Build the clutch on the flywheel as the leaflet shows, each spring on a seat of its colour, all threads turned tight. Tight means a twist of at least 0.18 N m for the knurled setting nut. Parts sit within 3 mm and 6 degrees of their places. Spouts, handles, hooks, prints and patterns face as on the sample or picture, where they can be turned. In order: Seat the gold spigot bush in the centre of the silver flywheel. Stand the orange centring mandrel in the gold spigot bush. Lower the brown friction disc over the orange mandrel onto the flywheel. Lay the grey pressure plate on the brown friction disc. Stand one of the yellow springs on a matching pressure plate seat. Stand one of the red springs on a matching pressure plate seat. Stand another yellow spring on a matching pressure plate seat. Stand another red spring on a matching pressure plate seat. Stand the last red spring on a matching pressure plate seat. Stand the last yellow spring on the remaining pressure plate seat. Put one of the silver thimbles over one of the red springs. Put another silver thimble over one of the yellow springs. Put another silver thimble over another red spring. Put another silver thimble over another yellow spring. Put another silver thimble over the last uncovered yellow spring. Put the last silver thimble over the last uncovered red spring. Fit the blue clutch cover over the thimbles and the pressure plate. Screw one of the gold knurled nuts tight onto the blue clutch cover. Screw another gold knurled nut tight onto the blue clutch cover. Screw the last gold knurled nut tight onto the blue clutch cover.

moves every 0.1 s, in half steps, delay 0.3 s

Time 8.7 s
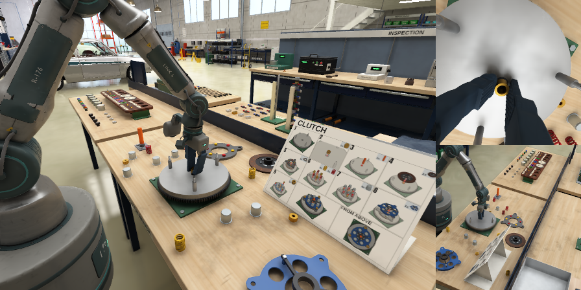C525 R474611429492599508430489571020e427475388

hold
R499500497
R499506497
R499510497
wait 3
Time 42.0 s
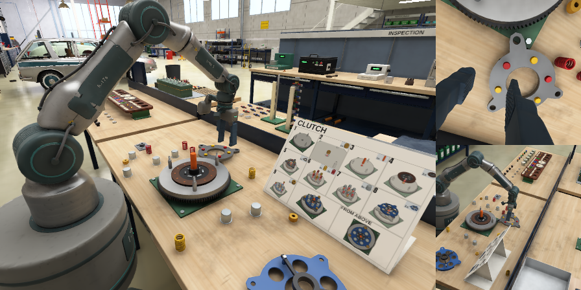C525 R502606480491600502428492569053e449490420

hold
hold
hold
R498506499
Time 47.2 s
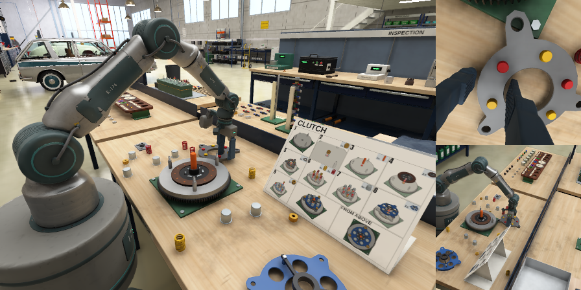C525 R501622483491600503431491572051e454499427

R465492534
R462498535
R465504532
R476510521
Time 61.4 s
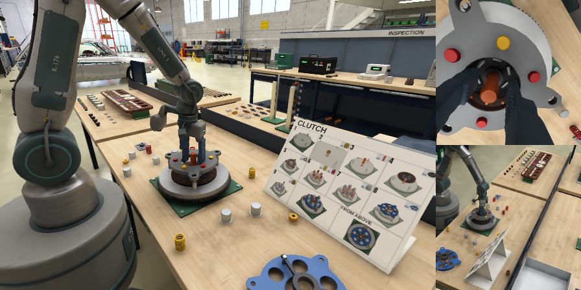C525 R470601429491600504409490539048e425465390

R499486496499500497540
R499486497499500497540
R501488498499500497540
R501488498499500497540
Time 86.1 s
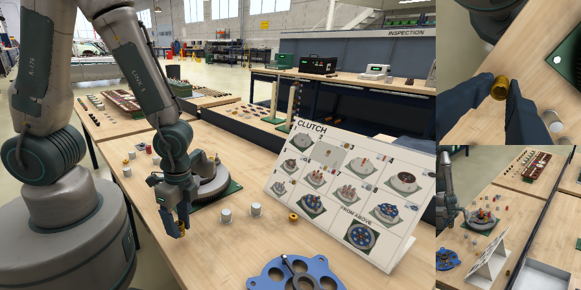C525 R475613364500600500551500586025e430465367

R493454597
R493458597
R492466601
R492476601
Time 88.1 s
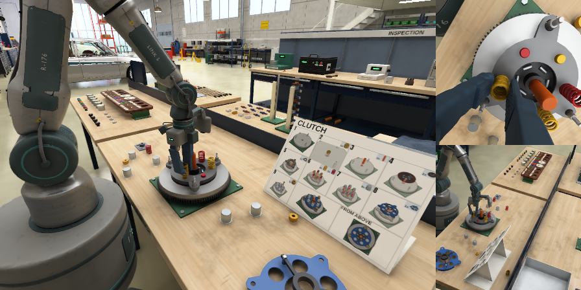C525 R471602415500600501551499586025e420463384

R499506497
R498508499
R498510499
R498510499
R498508499
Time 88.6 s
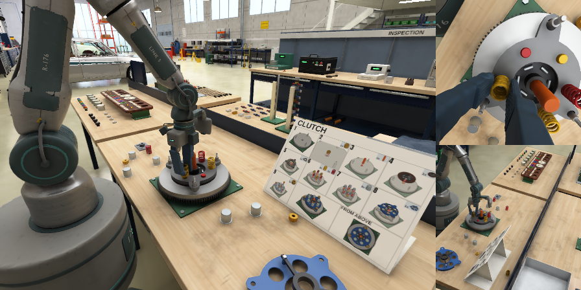C525 R471603415499600500551500586025e422463385

hold
hold
R498500499500500500510
hold
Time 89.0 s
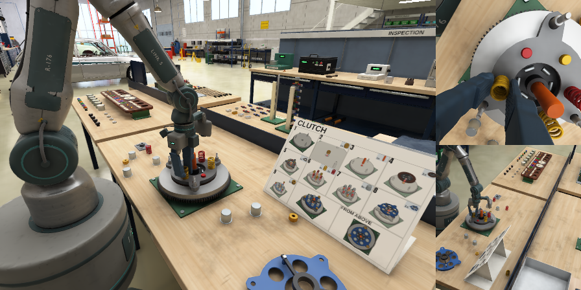C525 R471605415499600500551500586025e423464386

hold
hold
hold
hold
R500496500
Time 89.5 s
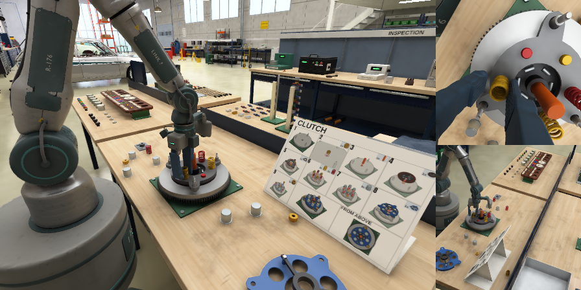C525 R471605415499600500551500586035e424464386

R502492501
R499478502
R497462501
R497436509
R495420526
R490428558
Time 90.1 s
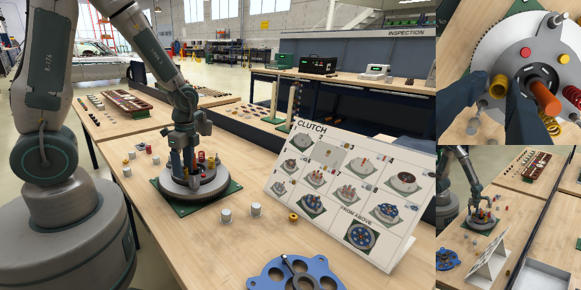C525 R472603415499600500551500586035e422464385

R486452586500500500505
R484478605
R482496610
R480506610
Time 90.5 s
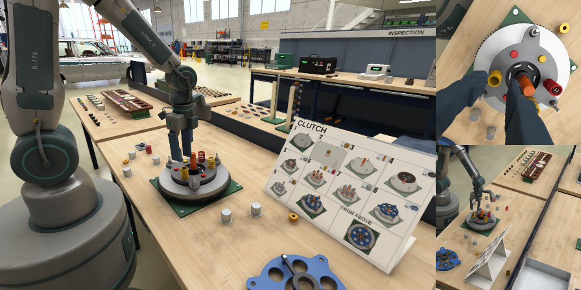C525 R471591419499600500551500586035e413461381

R482512610
R482516610
R483522608
R482526606
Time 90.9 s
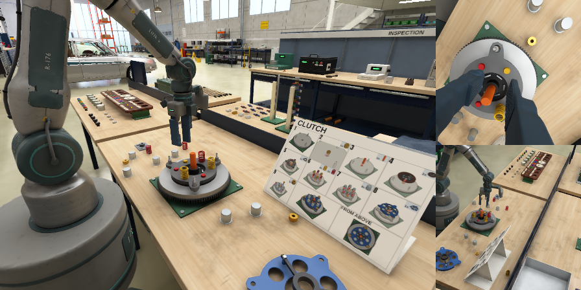C525 R468587443499600499551501586040e417463390

R482528606503500499500
R482530606
R482532604
R485536603
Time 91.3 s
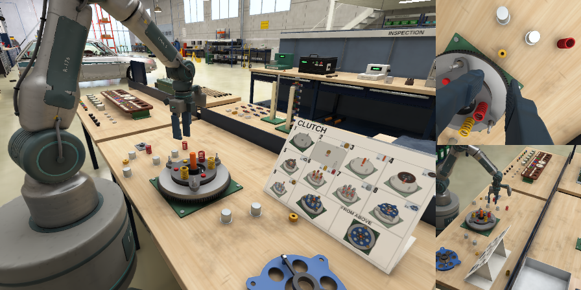C525 R464591466499600499551501586040e422469405

R485540603
R484544598
R486546588
R489540562
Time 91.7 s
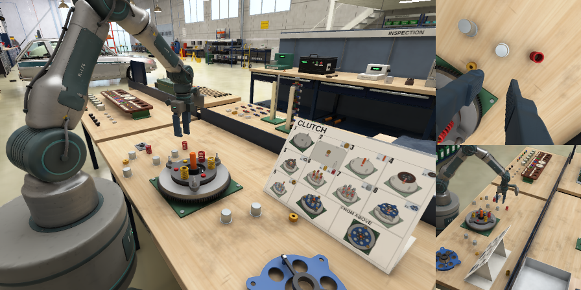C525 R461597485500600499551501586040e424477421

R494532536
R497518514
hold
hold
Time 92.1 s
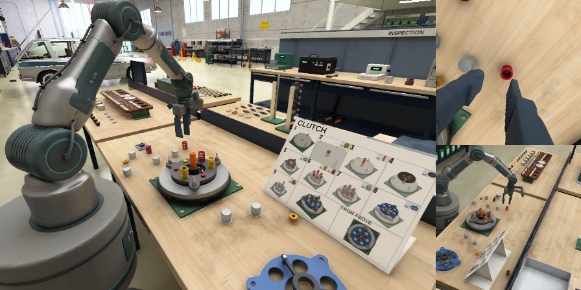C525 R458607506500600499551501586040e426488435

hold
R499508497
R497522497
R498540495
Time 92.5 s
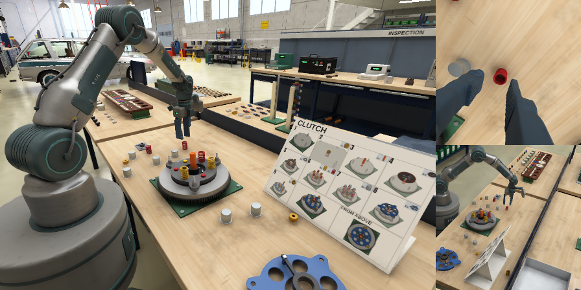C525 R458610508500600500551500586040e426490437

R498548495
R499544497
R499530497
R499514497
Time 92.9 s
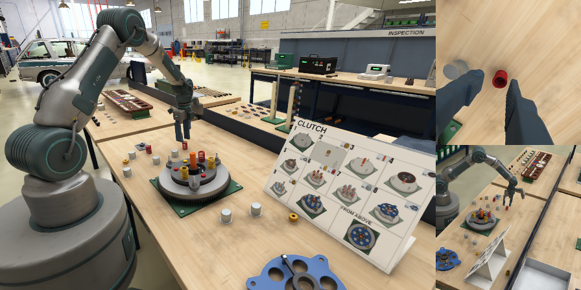C525 R458614508500600500551500586040e427492438

R498504495
hold
hold
R499496497500500500460
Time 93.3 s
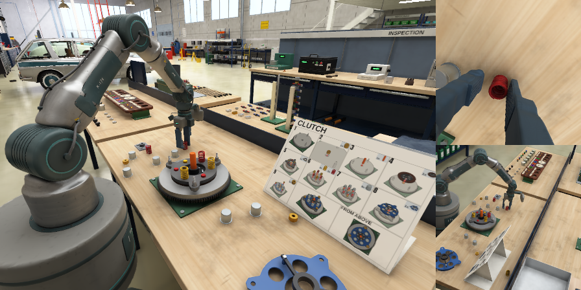C525 R458622507500600500551500586040e428496441

hold
hold
hold
hold
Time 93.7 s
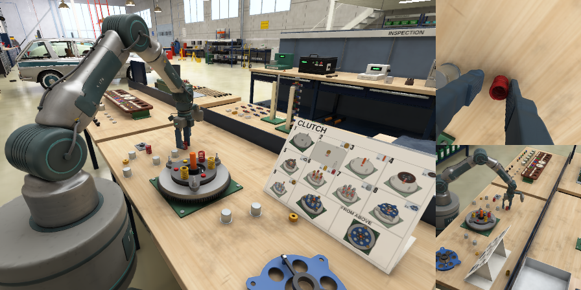C525 R458622507500600500551500586040e428496441

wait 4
R499496497
hold
hold
R502482494
R507464486
R523446464
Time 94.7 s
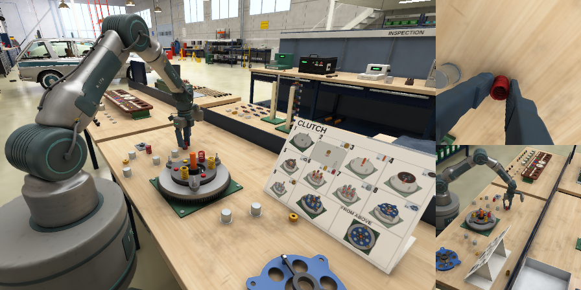C525 R458622507500600500551500586025e428495441

R540438440
R550436424
R551440416
R548446411
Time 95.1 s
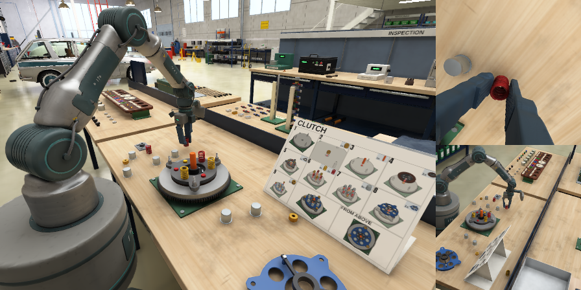C525 R461614502500600500551500586025e428491437

R548448407
R545452403
R542456400
R538460399
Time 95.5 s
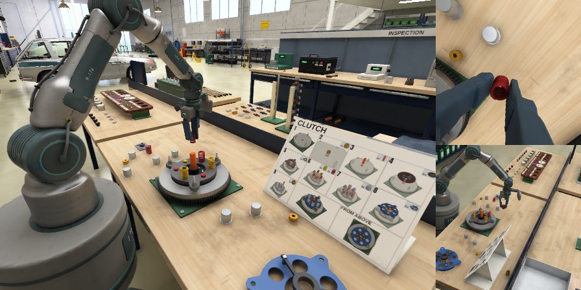C525 R472603485500600501551499586025e431481423

R534462398
R529466394
R524470390
R520476388
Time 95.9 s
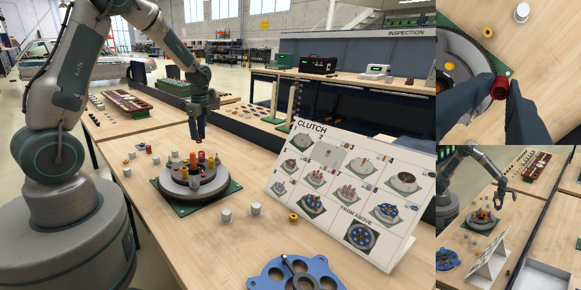C525 R480594465500600501551499586025e430473409

R517484387
R513496386
R508508388
R502532399
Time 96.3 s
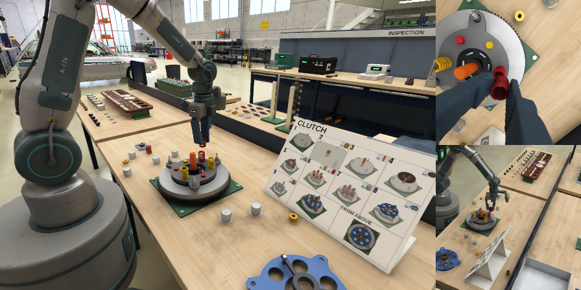C525 R486589443500600501551499586025e428467396

R500552417
R498556451
R499544478
R498524495
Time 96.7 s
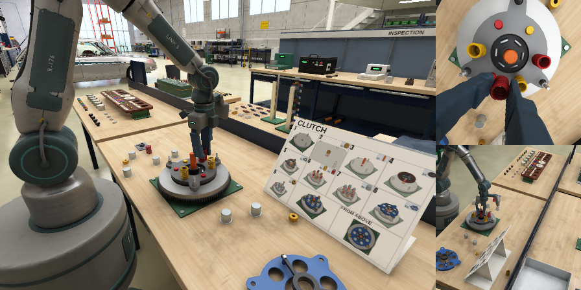C525 R487593421500600501551499586025e425465387

R496508499500500500500
R498498499
hold
hold
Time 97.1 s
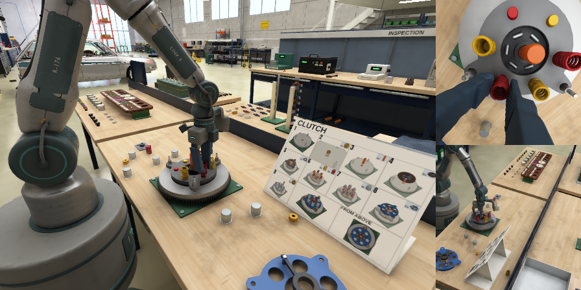C525 R487601417500600500551500586025e430466387

hold
hold
R497498501
hold
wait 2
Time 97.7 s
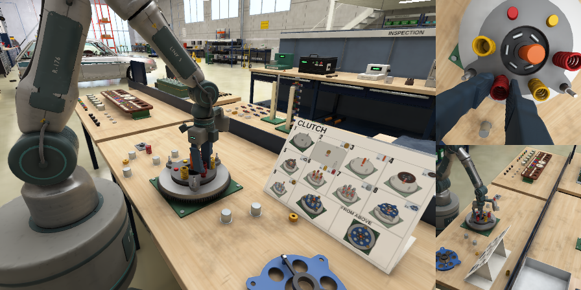C525 R487601417500600500551500586025e430466387

R498500499
R498504499
R498508499
R498510499
R498510499
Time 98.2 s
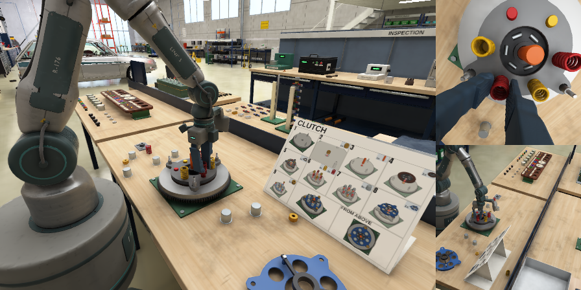C525 R487601417500600500551500586025e431467387

R499510497
R499506497
hold
hold
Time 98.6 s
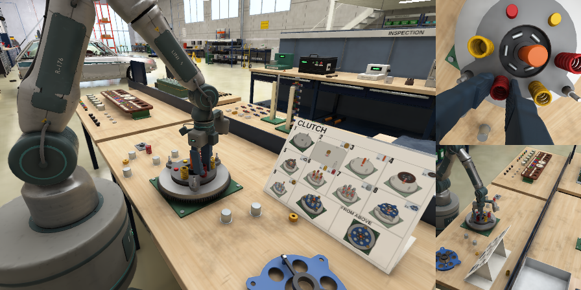C525 R487604417500600500551500586025e432467388

R500500500498500499510
R500500500498500499509
R498500499500500500500
hold
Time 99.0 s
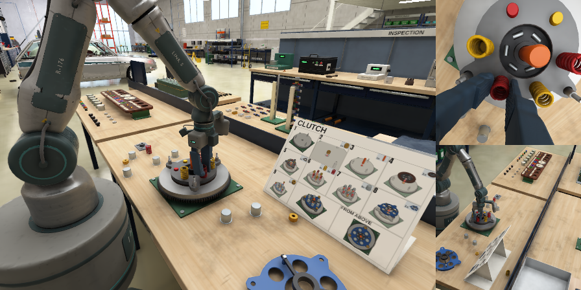C525 R487605417500600500551500586025e433468388

hold
hold
hold
hold
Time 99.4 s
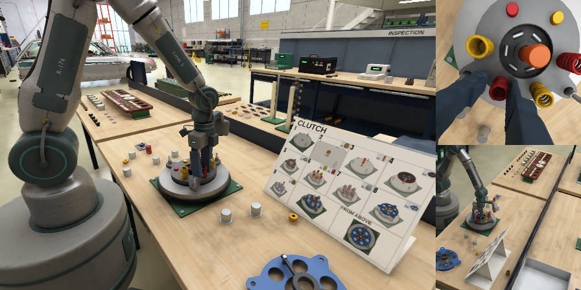C525 R487605417500600500551500586034e433468389

R499496502
R501492503
R501478503
R497462501
R489436507500502500500
R479420518
R459428543500506500500
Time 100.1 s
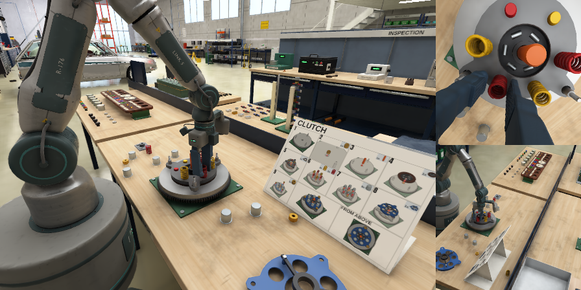C525 R487603418500600500551500586034e432467388

R441450564500510500506
R430474579500512500500
R425490582502512501500
R424502583501512503500
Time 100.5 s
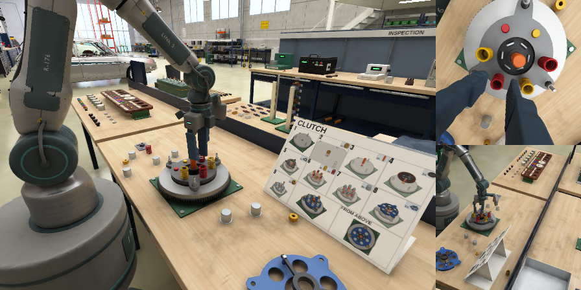C525 R483589422500600500553500585034e421463385

R425508582501512503500
R425512582502512501500
R425516582502510501500
R425520582502510501500
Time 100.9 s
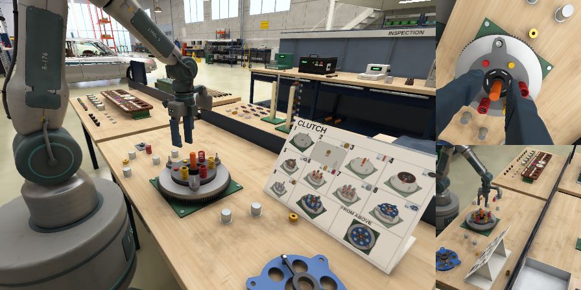C525 R468586438500600500560500580040e415462388

R425522582502512501500
R425524580502512501500
R425526580502512501500
R428530578504512501500
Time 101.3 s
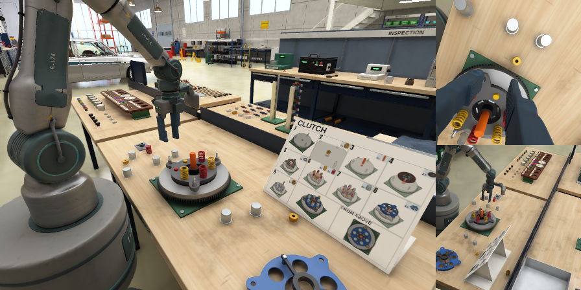C525 R453590456500600499566500575040e413464395

R428532578503512503500
R428534577501512503500
R428538577502510501500
R432542573502510501500
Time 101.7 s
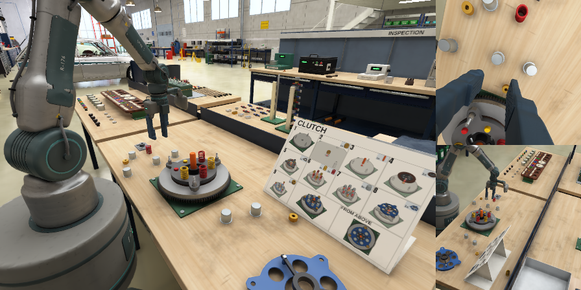C525 R438595472501600500572500569040e411467407

R436544567502510501500
R454540547502508501500
R473530529
R490516511
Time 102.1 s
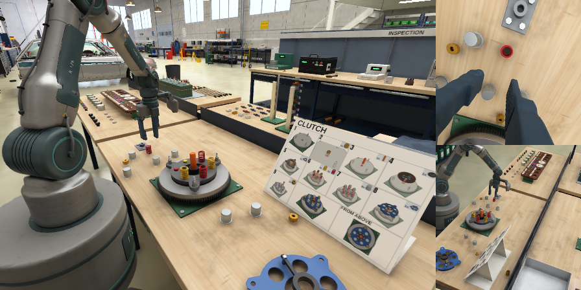C525 R424603488500600500578500563040e408474421

hold
hold
hold
R499498497
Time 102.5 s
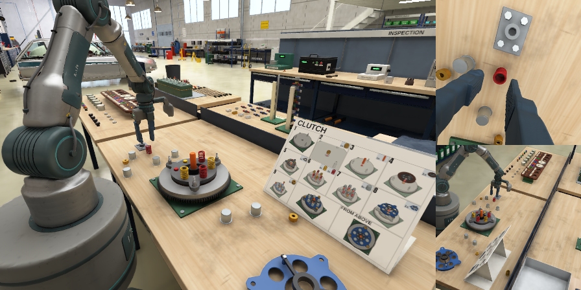C525 R417609496500600500580500560040e406478429

hold
R498498495
hold
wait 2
R499508497
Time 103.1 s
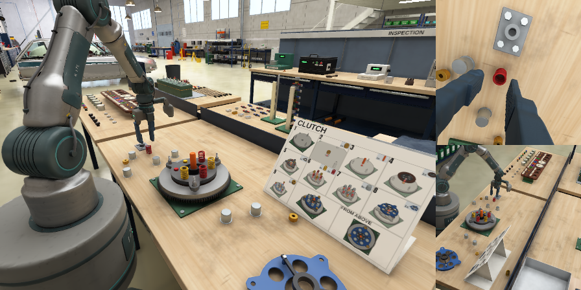C525 R417610496500600500580500560040e406478429

R498522495
R498540495
R497548497
R497544497
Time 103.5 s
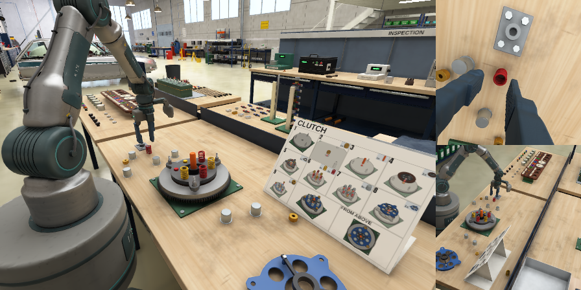C525 R417611495500600500580500560040e406479429

R497530497
R499514497
R497504497
hold
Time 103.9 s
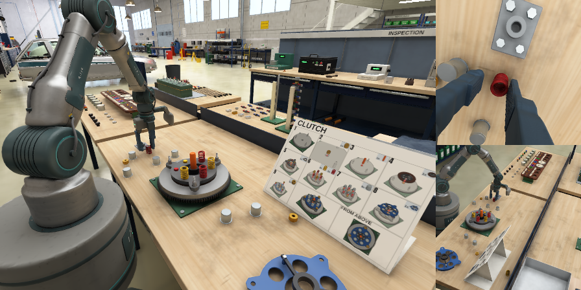C525 R417620495500600500580500560040e407483434

R499498497
R501498498500500500460
hold
hold
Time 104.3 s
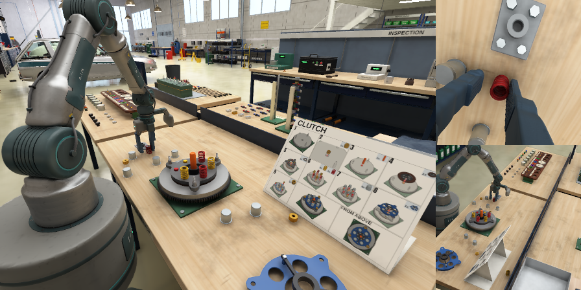C525 R417622495500600500580500560040e407484435

hold
hold
hold
R499482496
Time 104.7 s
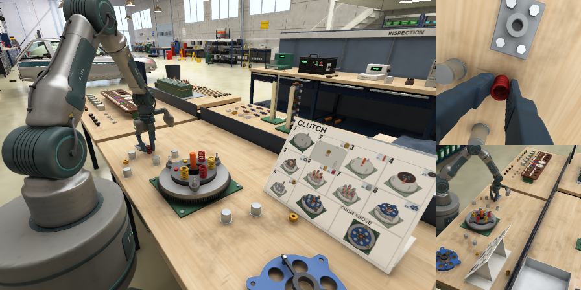C525 R417622495500600500580500560024e407484435

R503464491
R516442472
R531432449
R543432432
R549440422
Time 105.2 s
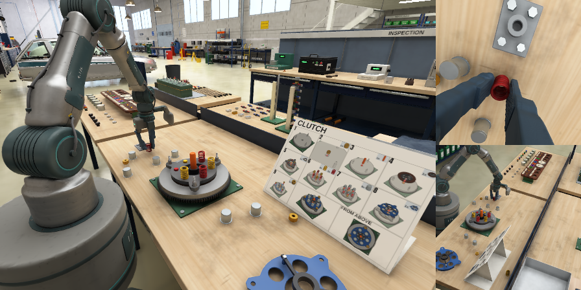C525 R417619494500600500580500560024e407482433

R552448419
R555454416
R557458412
R557462410
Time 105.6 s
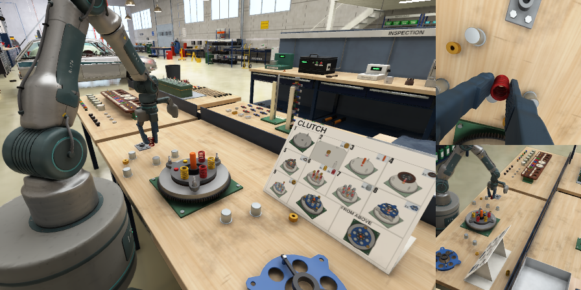C525 R427605480499600501580500560024e409472418

R557468410
R559472411
R560478409
R561482407
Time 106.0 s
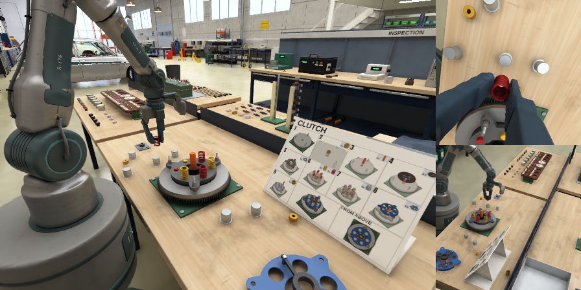C525 R437597464499600501580500560024e411466402

R561490407
R560498409
R556518414
R549534426
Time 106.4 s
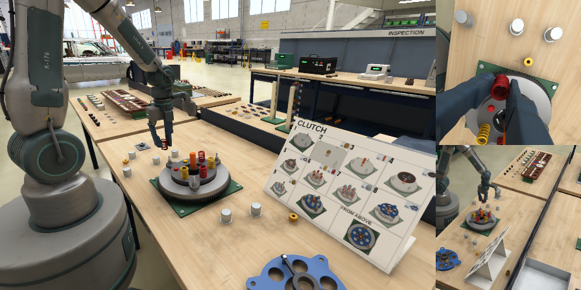C525 R451593444499600501580500560024e411462390

R532540452
R514536477
R503522492499500497500
hold
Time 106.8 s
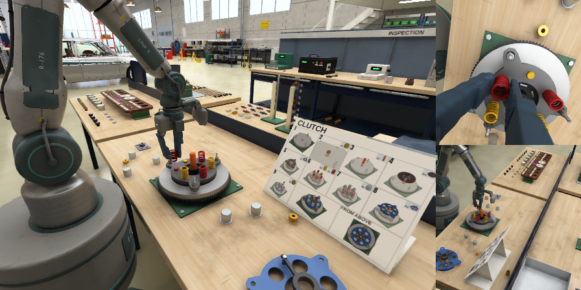C525 R461596429499600501580500560024e414462385

hold
hold
R498504499
R498512499
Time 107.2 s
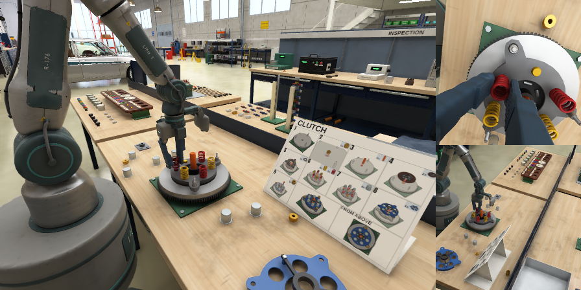C525 R463601426500600500580500560024e417463387

R498516499
R499512497
R499506497
hold
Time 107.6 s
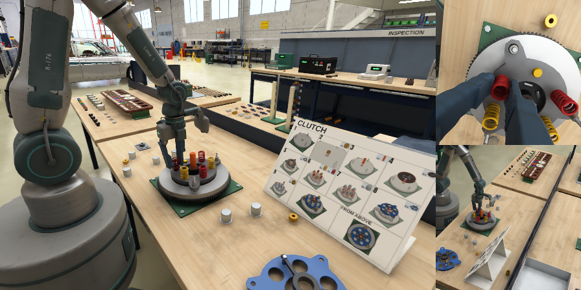C525 R463603426500600500580500560024e418463388

hold
R498498499501500498510
hold
hold
hold
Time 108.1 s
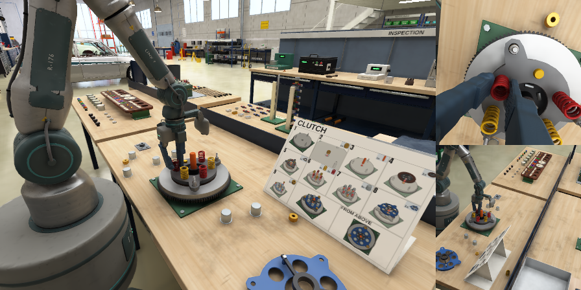C525 R463605426500600500580500560024e420464389

hold
R499498497
hold
hold
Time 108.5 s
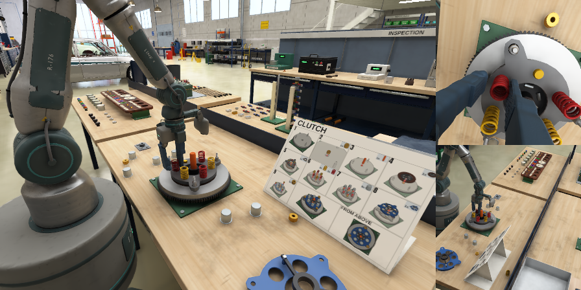C525 R463605426501600501580499560035e419464389

R500496500
R502494501
R502488501
R501480498
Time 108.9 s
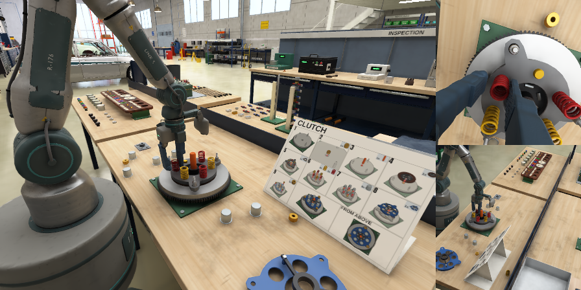C525 R463605426501600501580499560035e419464389

R499464497
R498454499
R498458499
R498472499
